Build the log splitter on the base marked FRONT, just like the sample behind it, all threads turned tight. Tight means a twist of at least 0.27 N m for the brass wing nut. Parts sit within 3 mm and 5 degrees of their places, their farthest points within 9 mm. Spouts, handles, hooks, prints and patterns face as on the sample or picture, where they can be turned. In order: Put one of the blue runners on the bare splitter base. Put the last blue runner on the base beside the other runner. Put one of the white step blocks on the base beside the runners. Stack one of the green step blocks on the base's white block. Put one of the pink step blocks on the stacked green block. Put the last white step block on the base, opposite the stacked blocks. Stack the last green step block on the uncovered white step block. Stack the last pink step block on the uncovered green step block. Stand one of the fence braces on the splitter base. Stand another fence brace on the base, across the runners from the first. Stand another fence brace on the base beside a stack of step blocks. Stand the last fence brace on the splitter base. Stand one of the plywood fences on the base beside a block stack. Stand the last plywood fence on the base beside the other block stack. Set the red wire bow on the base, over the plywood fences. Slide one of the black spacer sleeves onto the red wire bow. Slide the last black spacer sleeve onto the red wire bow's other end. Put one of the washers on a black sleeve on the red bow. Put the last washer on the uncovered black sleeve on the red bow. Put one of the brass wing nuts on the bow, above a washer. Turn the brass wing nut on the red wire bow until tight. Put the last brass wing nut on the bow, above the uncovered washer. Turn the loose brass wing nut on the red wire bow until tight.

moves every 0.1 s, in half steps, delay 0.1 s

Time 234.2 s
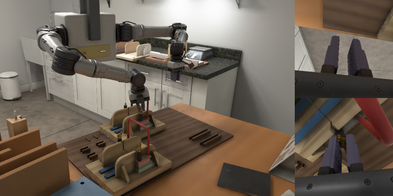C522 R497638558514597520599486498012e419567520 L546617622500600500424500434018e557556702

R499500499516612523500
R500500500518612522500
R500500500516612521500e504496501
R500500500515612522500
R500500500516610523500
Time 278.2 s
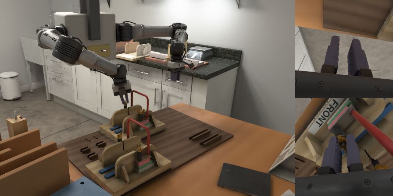C522 R476638582522597510597479489012e420558519 L546617622500600500424500434018e557556702

R499500501524608512500e478548491
R499502501524608512500
R500502500524610512500
R499502501526610510500e480548498
R499502501526608510500
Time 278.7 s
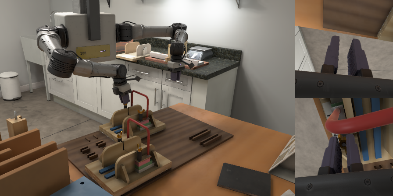C522 R476638582522597510542500409012e414572518 L546617622500600500424500434018e557556702

R499502501524608512500
R500502500524610512500e483548503
R501498501522598509500
R501486501509534503500
R501476501493464496500
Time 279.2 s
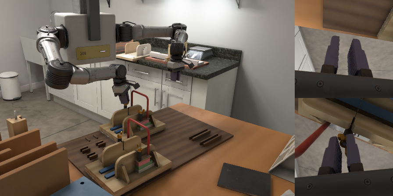C522 R476637583522597511466518408012e410582518 L546617622500600500424500434018e557556702

R501480499480416492500
R500494500476394488500e517448497
R499500501476388488500
R500500500476386488500
R500500500474386490500e520450502
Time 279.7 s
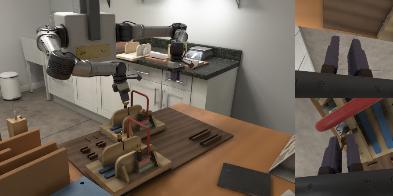C522 R476635583522597511554497416012e414569518 L546617622500600500424500434018e557556702

R500498500473386488500
R500498500474386487500e519444504
R500500500476386488500 Le500500500
R500500500474386490500
R501498499474386487500
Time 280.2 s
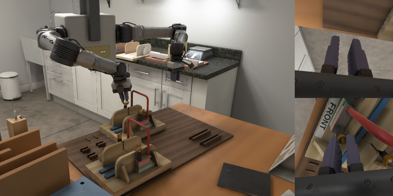C522 R476634583522597510597477508012e420554520 L546617622500600500424500434018e557556702

R500502500476386488500
R499498501474386490500e523452519
R500498500473386488500
R500502500476392488500e523452522
R500514500484426493500
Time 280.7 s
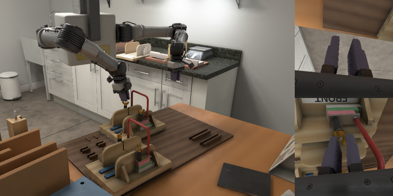C522 R476635583522597510538482591012e425543524 L546617622500600500424500434018e557556702

R501524499494472497500
R500520500507534504500
R497506500519584509500
R500500500523608511500e475552480
R500500500526612510500
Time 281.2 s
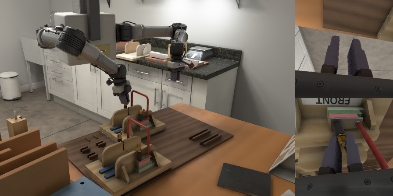C522 R476638583522597510568477569012e423551522 L546617622500600500424500434018e557557702

R500500500526612510500e477548484
R500500500524610512500
R500502500524610512500
R500502500526612510500
R500502500526610510500e479548494
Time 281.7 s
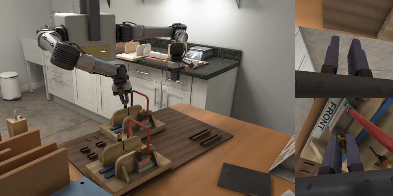C522 R476638583522597510594481472012e417565518 L546617622500600500424500434018e557557702

R499502501526610513500
R499502501526610513500
R499502501526610510500
R499502501526610510500e480550504
R499500501524612512500
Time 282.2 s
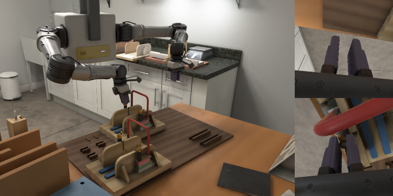C522 R476638583522597511525505403012e411578518 L546617622500600500424500434018e557556702

R500500500524612512500
R500498503523598511500e486540506
R501488501509534503500
R501476501491464495500
R500480500481418491500
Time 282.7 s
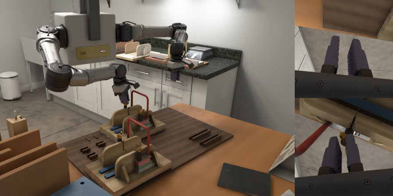C522 R476636583522597510477516404012e409582519 L546617622500600500424500434018e557556702

R500492500476396491500
R500500500474386490500e518448495
R500500500476386488500
R500500497474386487500e517448499
R500500500474386487500
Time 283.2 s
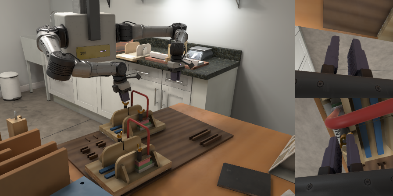C522 R476635582522597510570492429012e414569518 L546617622500600500424500434018e557556702

R501498501474386490500
R500498500474386490500e519448504
R500500500474386487500
R500500500476386488500
R500500500474386490500e523446513
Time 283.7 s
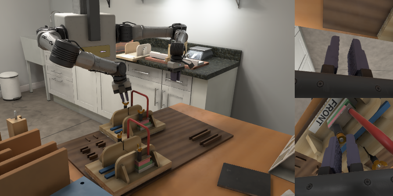C522 R476635583522597511593476529012e419557519 L546617622500600500424500434018e557557702

R500500500473386488500
R500500500474386487500
R500502500477392489500
R500512500484426493500
R500522500491464497500
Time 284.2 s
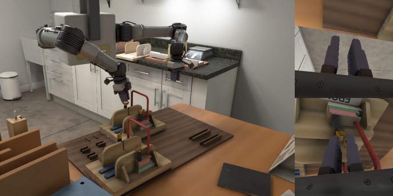C522 R476636583522597511528483595012e424546523 L546617622500600500424500434018e557556702

R499520501
R500508500499498499500
hold
hold
R500500500512546505500e490514490
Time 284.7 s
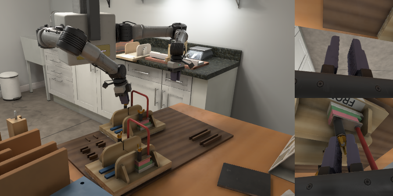C522 R476638583522597510523485596012e425548523 L546617622500600500424500434018e557556702

R500500500522592509500
R500500500524612512500
R499500501526612513500e477554487
R500500500527614512500
R500500500526614510500
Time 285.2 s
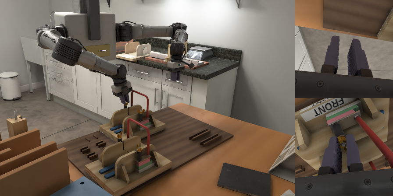C522 R476638583522597511591476533012e419560519 L546617622500600500424500434018e557556702

R500500500524612512500e480546492
R500502500524612512500
R500502500526612510500
R499502501526612510500
R499502501527612512500e480546501
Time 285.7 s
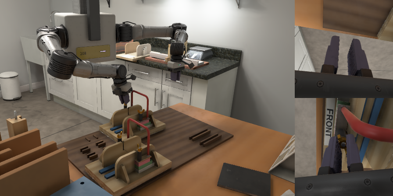C522 R476638582522597510574490433012e413574518 L546617622500600500424500434018e557556702

R499502501526612513500
R500502500526614513500
R499502501526614510500
R500500503526612510500
R501498501523600511500e488540510
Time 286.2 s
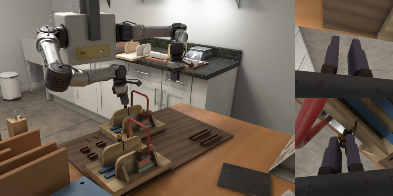C522 R476638582522597510480515403012e408588520 L546617622500600500424500434018e557556702

R501486501507536504500
R501476501493464496500
R500480500481416491500
R500492500476396488500
R500500500474388490500e519444491
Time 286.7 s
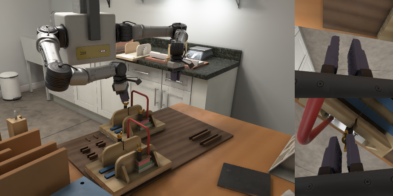C522 R476635583522597510510508401012e410582519 L546617622500600500424500434018e557556702

R500500500474386490500
R501500499474386487500
R500500500476386488500
R500500500474386490500e518450501
R500498500473386488500
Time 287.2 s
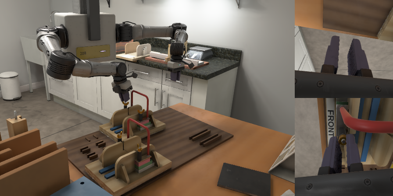C522 R476635583522597510590484460012e415568518 L546617622500600500424500434018e557556702

R500500500474386487500
R499500499476386488500e517450505
R500500500474386490500
R500498500473386488500
R500500500476386488500e522450515
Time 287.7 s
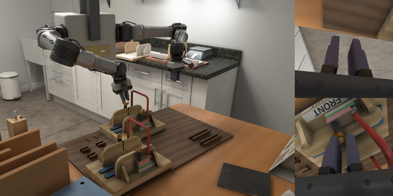C522 R476635583522597510575477562012e420555519 L546617622500600500424500434018e557556702

R500502500477392489500
R500512500483426492500
R500522500494472497500
R500520500507534504500
R500508500519584509500
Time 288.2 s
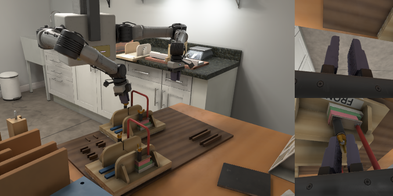C522 R476638583522597510540481590012e422553521 L546617622500600500424500434018e557557702

R500500500524608512500e477548487 Le500498500
R501500501524610512500
R501500501524610512500
R500500500526612510500
R500500500526612510500e477550495
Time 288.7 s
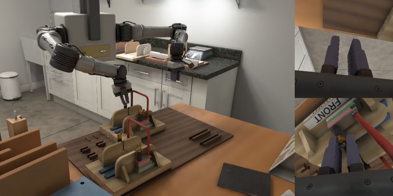C522 R476638583522597510597478508012e416567518 L546617622500600500424500434018e557557702

R500500500524610512500
R500502500524610512500
R499502501526612510500e482548502
R499502501526610510500
R499502501524610512500
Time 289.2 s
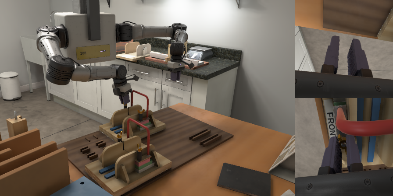C522 R476638582522597510557496418012e411579518 L546617622500600500424500434018e557557702

R500502503526612513500
R501500501524610512500e485548510
R501500501526610510500
R500498503522598509500
R499488501507536504500
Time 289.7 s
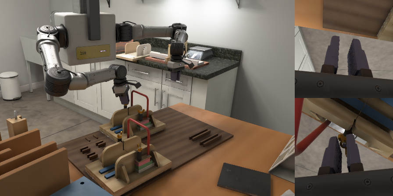C522 R476638582522597510463518409012e406593521 L546617622500600500424500434018e557556702

R501476501493464496500
R501480499481416491500e515446484
R500492500476396488500e516444485
R500498500476388488500e517444488
R500500500474386490500
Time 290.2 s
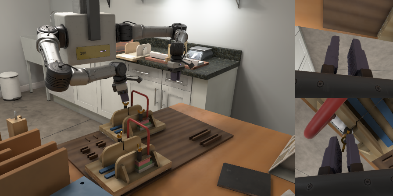C522 R476635583522597510531503405012e410581518 L546617622500600500424500434018e557557702

R501500499473386488500
R500500500476386488500
R499500501476386488500
R500500500474386487500e518450501
R500500500473386488500
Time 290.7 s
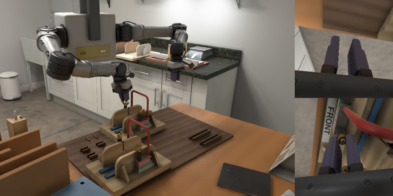C522 R476635583522597510596480481012e414569518 L546617622500600500424500434018e557556702

R500498500474386490500
R500500500474386490500
R500500500476386488500e520448508
R500500500476386488500
R501500499476392488500
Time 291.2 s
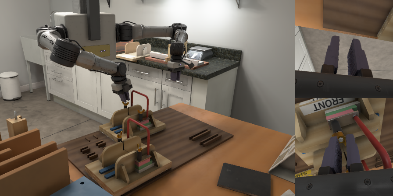C522 R476635583522597511559478577012e420556519 L546617622500600500424500434018e557556702

R500512500483426492500
R500524500491464497500
R500520500
hold
hold
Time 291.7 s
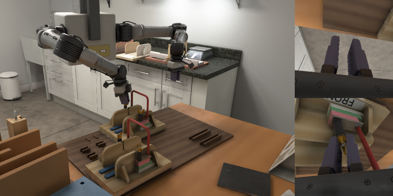C522 R476638583521597510528484595012e422554521 L546617622500600500424500434018e557556702

R500500500510544504500
R499500501520588508500e481540491
R497500500523606511500 Le501500501
R500500500523606511500e480548492
R501502501524606512500
